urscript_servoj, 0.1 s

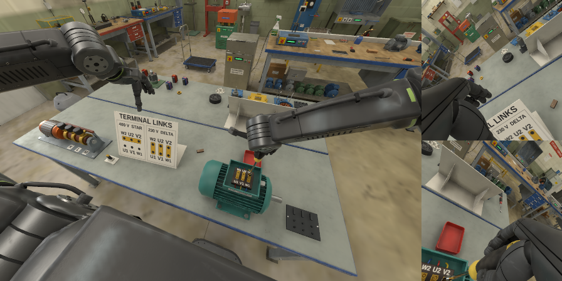R joints 121 13 -124 120 73 -75 128, 452 -38 400, -2 -3 -100, 93 -36 -1, 21, tips 12 21 104, 17 53 105, 3 56 105, -11 50 102, -23 52 92. L joints 7 109 4 125 83 -64 53, 443 372 527, 0 0 -100, -98 -21 0, 81, tips 13 10 103, 18 -89 104, 3 -90 105, -11 -90 102, -24 -88 86. Torso joints 937. Base. Camera 126 29 803, 61 21 -77, 33 -94 0
servoj([2.1119, 0.2279, -2.1615, 2.0936, 1.2828, -1.3106, 2.2282]) # right
rq_move(188) # right
set_thumb([0.012, 0.021, 0.104]) # right
set_index([0.017, 0.053, 0.105]) # right
set_middle([0.003, 0.056, 0.105]) # right
set_ring([-0.011, 0.050, 0.102]) # right
set_little([-0.023, 0.052, 0.092]) # right
servoj([0.1290, 1.9051, 0.0668, 2.1730, 1.4546, -1.1140, 0.9223]) # left
rq_move(0) # left
set_thumb([0.013, 0.010, 0.103]) # left
set_index([0.018, -0.089, 0.104]) # left
set_middle([0.003, -0.090, 0.105]) # left
set_ring([-0.011, -0.090, 0.102]) # left
set_little([-0.024, -0.088, 0.086]) # left
set_torso([0.937])
set_base([0.000, 0.000, 0.0000])

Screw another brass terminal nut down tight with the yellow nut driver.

servoj([2.1715, 0.2173, -2.1782, 2.0996, 1.3292, -1.2952, 2.2374]) # right
rq_move(236) # right
set_thumb([0.014, 0.048, 0.094]) # right
set_index([0.017, 0.040, 0.100]) # right
set_middle([0.005, 0.043, 0.099]) # right
set_ring([-0.010, 0.048, 0.101]) # right
set_little([-0.023, 0.053, 0.092]) # right
servoj([0.1208, 1.9134, 0.0789, 2.1771, 1.4596, -1.1136, 0.9303]) # left
set_torso([0.936])
set_base([0.000, 0.000, 0.0001])
